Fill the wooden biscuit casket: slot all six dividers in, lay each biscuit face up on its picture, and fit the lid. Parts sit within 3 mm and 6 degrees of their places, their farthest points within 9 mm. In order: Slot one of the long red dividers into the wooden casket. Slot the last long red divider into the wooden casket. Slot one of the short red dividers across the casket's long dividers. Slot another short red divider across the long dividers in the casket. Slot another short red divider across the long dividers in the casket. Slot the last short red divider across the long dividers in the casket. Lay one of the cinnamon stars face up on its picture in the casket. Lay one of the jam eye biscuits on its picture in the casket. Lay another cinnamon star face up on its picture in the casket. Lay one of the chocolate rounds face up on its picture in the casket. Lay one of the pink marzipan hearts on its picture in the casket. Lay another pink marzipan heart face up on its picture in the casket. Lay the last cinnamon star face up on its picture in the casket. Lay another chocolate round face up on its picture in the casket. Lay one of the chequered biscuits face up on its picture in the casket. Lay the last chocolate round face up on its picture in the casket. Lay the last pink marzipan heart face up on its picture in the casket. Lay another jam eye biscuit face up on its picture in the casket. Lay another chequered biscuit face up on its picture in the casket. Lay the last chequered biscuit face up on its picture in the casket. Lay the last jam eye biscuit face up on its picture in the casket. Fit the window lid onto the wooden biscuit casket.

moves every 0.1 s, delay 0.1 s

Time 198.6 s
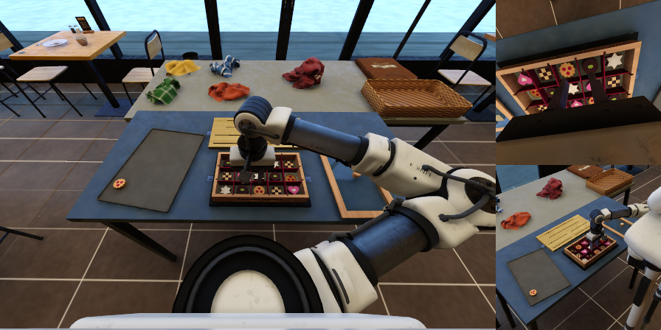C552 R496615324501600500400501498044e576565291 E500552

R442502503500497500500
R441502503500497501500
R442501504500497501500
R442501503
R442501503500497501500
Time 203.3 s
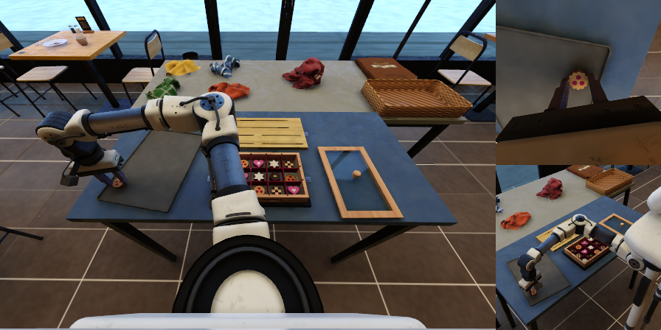C552 R391626332500600500402500481036e480566336 E500552

R529464501500506500500
R544474502500509500500
R553488502500510500500
R558497503499511500500
R559499503499512500500
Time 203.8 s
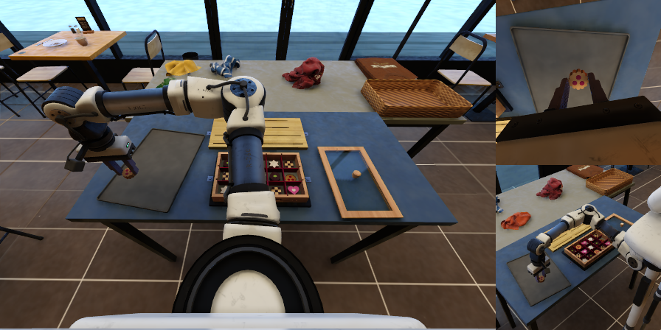C552 R412614332499600500400499495036e502557336 E500552

R560500502499512499500
R559501502500512499500
R559501502500512499500
R559500503499512500500
R559500503499511500500
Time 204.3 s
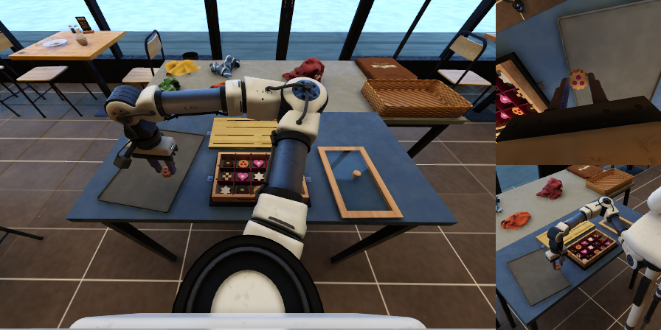C552 R439614333500600500401500514036e526556331 E500552

R559501502500511500500
R559501502500512499500
R559500503499512499500
R559500503499512499500
R559500503500511500500
